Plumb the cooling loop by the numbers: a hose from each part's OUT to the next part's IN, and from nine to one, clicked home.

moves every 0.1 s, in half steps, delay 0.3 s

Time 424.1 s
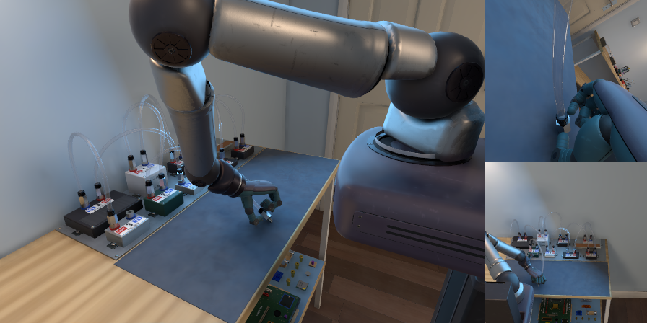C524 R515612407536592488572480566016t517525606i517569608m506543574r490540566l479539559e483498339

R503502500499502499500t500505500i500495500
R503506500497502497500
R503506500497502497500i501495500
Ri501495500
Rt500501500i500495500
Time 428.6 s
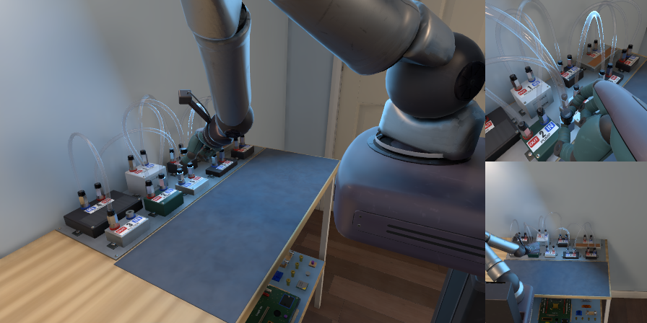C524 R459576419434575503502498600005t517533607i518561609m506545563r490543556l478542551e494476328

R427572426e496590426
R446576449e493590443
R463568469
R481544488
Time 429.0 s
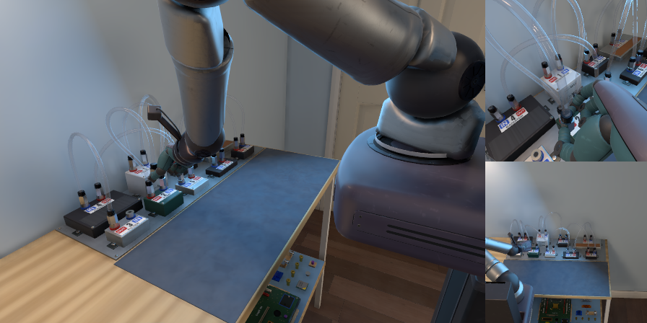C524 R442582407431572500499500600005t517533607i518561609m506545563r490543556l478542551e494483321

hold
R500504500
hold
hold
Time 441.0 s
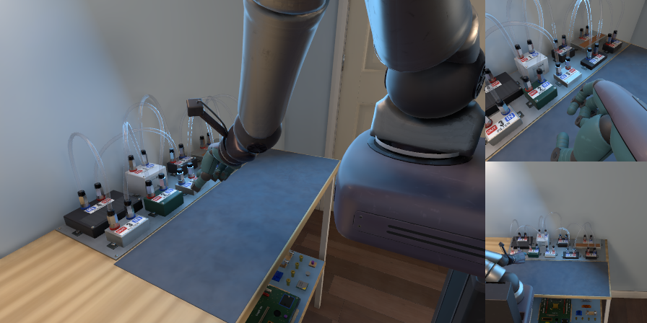C524 R474575389441581502503500600016t517525606i517568607m506543574r490540566l478539559e514471301

done
